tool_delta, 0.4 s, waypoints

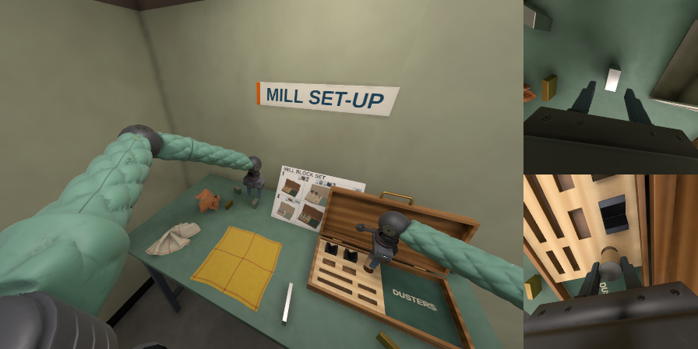R 442 667 404, 0 100 0, 43 0 90, 36. L -47 659 807, 0 100 0, 93 0 -37, 52. Base. Head 22 32. Camera 1611, 0 54 84, 100 0 0

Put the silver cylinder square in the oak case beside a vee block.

R499499510500499499490 L500500500
